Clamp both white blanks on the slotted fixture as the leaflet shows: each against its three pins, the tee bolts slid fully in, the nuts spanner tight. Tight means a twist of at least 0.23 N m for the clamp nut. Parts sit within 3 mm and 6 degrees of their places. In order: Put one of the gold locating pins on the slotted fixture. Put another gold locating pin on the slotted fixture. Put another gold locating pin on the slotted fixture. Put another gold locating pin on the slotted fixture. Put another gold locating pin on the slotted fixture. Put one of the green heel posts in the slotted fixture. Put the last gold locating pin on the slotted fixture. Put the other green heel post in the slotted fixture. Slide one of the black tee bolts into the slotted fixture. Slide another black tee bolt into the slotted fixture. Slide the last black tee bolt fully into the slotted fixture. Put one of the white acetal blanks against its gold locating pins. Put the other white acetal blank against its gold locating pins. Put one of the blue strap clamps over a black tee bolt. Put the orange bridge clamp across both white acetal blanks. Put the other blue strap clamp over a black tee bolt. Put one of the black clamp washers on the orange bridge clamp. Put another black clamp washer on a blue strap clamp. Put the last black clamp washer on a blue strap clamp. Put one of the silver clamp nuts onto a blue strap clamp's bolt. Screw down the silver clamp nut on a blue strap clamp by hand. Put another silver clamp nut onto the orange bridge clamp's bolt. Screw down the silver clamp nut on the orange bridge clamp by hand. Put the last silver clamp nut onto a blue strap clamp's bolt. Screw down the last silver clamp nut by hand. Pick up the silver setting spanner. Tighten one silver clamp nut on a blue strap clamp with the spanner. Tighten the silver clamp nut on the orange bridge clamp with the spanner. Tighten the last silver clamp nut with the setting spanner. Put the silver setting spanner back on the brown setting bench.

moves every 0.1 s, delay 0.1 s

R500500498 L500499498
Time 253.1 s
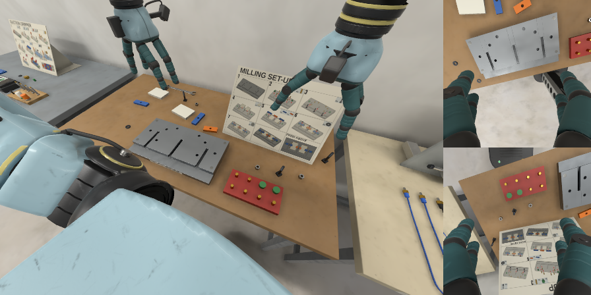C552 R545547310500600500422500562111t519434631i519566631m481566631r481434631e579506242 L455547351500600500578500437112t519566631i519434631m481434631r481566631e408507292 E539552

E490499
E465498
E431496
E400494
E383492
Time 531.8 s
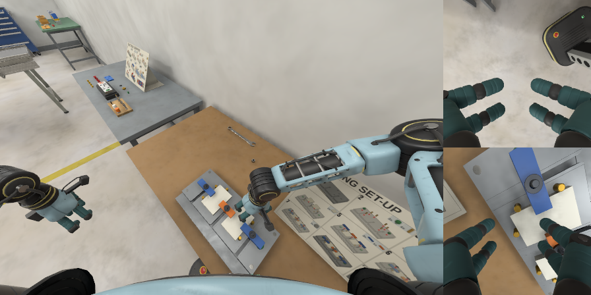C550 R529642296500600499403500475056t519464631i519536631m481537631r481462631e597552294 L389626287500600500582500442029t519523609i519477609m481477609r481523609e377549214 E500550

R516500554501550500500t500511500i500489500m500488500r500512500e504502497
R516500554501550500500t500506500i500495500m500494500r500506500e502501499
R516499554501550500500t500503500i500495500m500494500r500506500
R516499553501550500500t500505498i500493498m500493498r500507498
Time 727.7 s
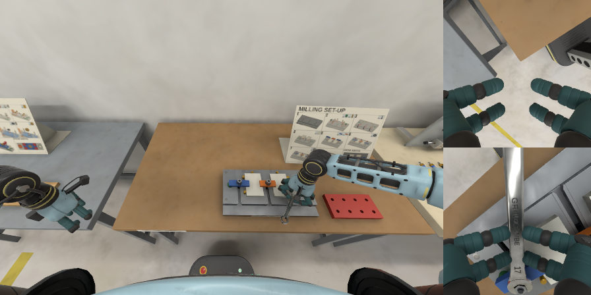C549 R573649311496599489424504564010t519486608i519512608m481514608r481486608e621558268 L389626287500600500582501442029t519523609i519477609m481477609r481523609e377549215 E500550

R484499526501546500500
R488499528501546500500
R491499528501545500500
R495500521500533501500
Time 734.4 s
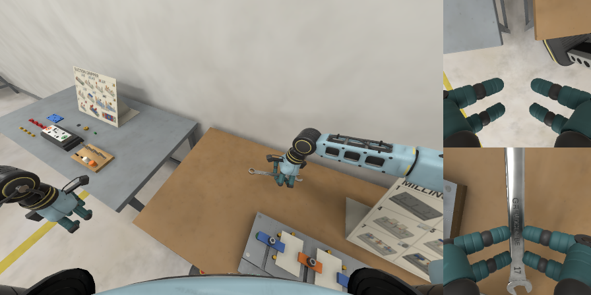C550 R560638326488599497511504599010t519486608i519513608m481514607r481486608e616556270 L388625286500600500582500442029t519523609i519477609m481477609r481523609e375548214 E500550

B529492547
B521494534
B513496521
hold
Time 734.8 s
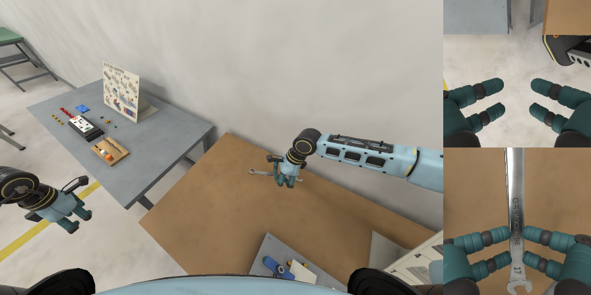C550 R560638326488599497511504599010t519486608i519513608m481514607r481486608e616556274 L389625286500600500582500442029t519523609i519477609m481477609r481523609e377548212 E500550

hold
hold
hold
R500500501
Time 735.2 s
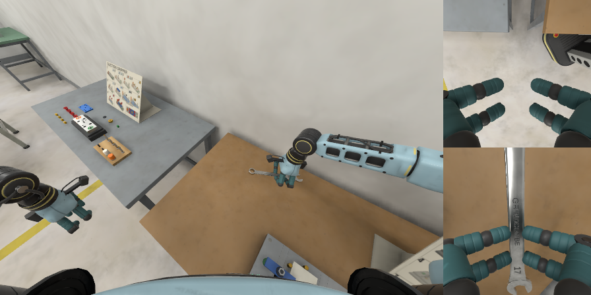C549 R560637326488599498511503599010t519486608i519513608m481514607r481486608e616556276 L389625286500600500582501442029t519523609i519477609m481477609r481523609e377548214 E500550

hold
hold
hold
hold
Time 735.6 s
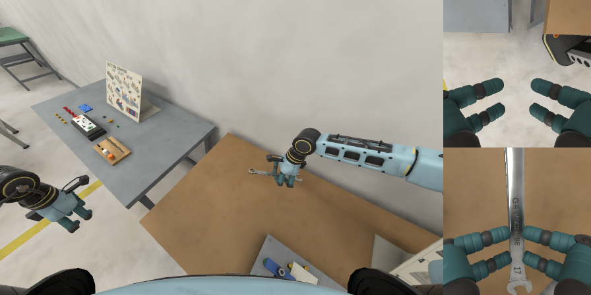C550 R560638326488599498511504599010t519486608i519513608m481514607r481486608e616556275 L389626286500600500582500442029t519523609i519477609m481477609r481523609e377548214 E500550

R505499504500502500500
R510499510500505499500
R518500518500508498500
R524500524500511497500
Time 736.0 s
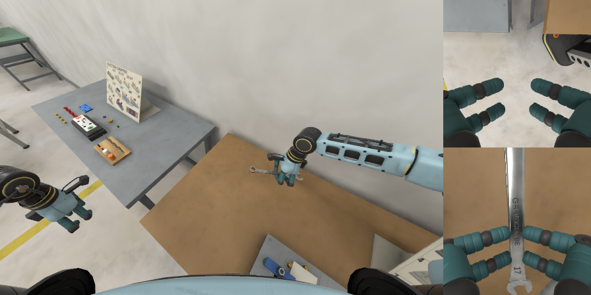C550 R562638328488599498514504599010t519486608i519513608m481514607r481486608e616556276 L389626287500600500582500442029t519523609i519477609m481477609r481523609e377548214 E500550

R531502531500514496500
R535506536500517496500
R536520538500519495500
R533536535501521494500
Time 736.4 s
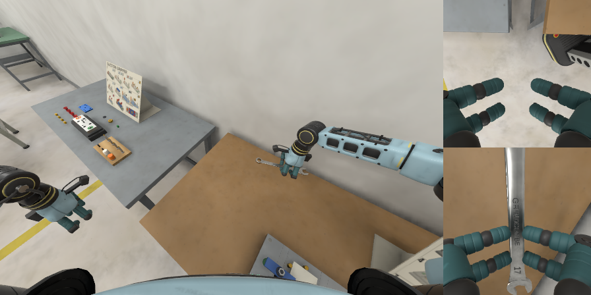C550 R571639338492600498529504596010t519486608i519513608m481514607r481486608e614557278 L389625287500600500582501442029t519523609i519477609m481477609r481523609e377548214 E500550

R525549526501521494500
R517555517502521494500e477522519
R509552508502518495500
R504546504502515496500
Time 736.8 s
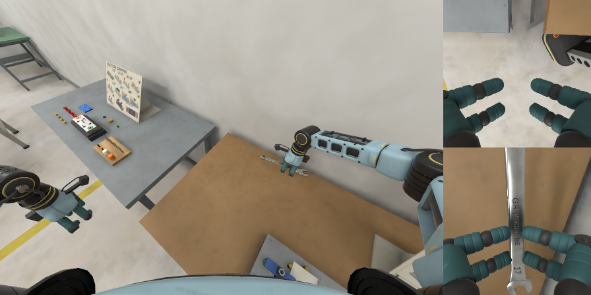C550 R579654347497600499549502587010t519486608i519513608m481514607r481486608e608563283 L389625286500600500582501442029t519523609i519477609m481477609r481523609e377548213 E500550

R502538500502510497500
R501530499
R501520499
R500510499
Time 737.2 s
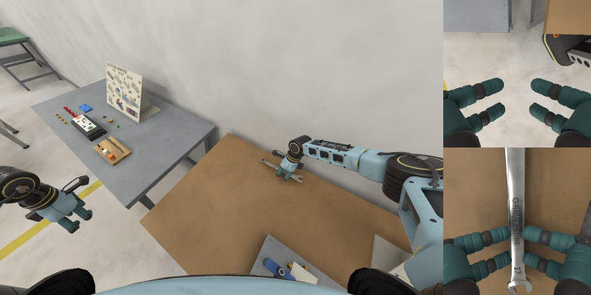C550 R580666347501600500559499581010t519486608i519513608m481514607r481486608e603569287 L389626286500600500582500442029t519523609i519477609m481477609r481523609e377548214 E500550

hold
hold
hold
hold
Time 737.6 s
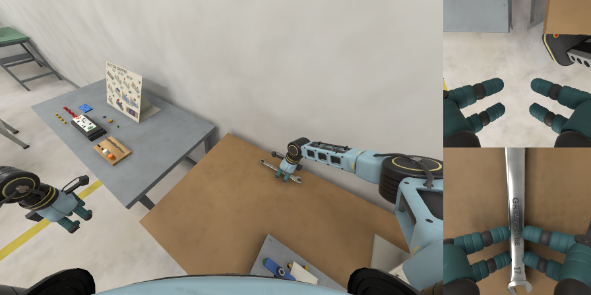C550 R580668347501600501559499581010t519486608i519513608m481514607r481486608e602570287 L389626286500600500582500442029t519523609i519477609m481477609r481523609e377548214 E500550

Rt500510493i500486489m500485487r500516487
Rt500504498i500495497m500494496r500506496
Rt500499500i500501500m500501500r500499500
Rt500497500i500503500m500503500r500497500
Rt500495500i500504500m500504500r500495500
Rt500494500i500507500m500506500r500494500
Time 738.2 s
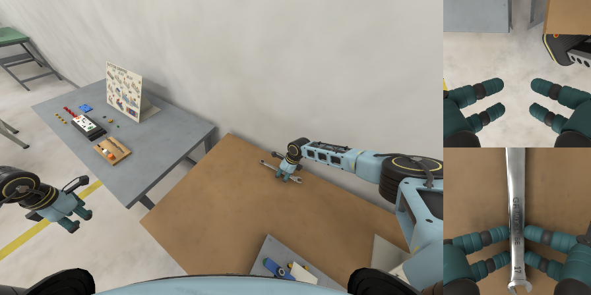C550 R580668347501600501559499581013t519485609i519515609m481516608r481485608e602570287 L389626286500600500582500442029t519523609i519477609m481477609r481523609e377548214 E500550

hold
Ri500504500r500497501
R501499499i500501500m500501501r500499501
R500491499
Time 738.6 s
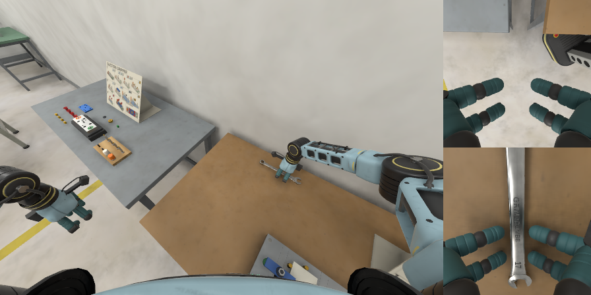C550 R580667347501600501559499581026t519479609i519521609m481521608r481479608e602570287 L389626286500600500582500442029t519523609i519477609m481477609r481523609e377548214 E500550

R500480499
R500464499
R501450499
R501436499e518469492
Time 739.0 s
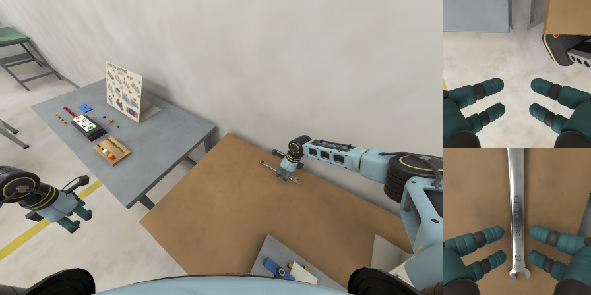C550 R580663347501600501559499581027t519478609i519521609m481522609r481478609e604568286 L389626286500600500582500442029t519523609i519477609m481477609r481523609e377548214 E500550

R501427499e518466490
R500428499
R500436499
R500451499
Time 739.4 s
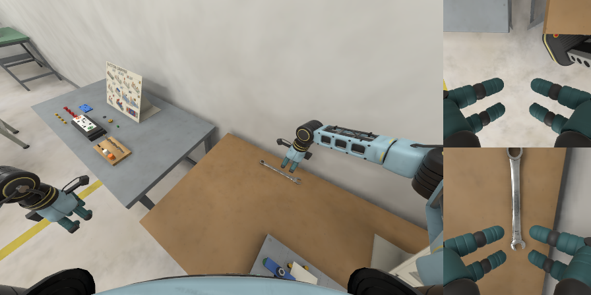C550 R580642348501600502559498581027t519478609i519521609m481522609r481478609e610558282 L389626286500600500582500442029t519523609i519477609m481477609r481523609e377548214 E500550

R501465499
R501479499
hold
hold
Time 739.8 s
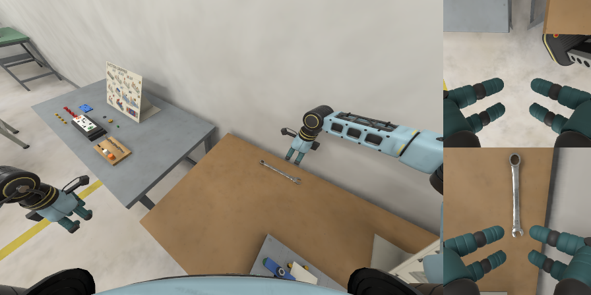C550 R580629348501600502559498581027t519478609i519521609m481522609r481478609e612553280 L389626287500600500582500442029t519523609i519477609m481477609r481523609e377548214 E500550

R500498499
hold
hold
hold
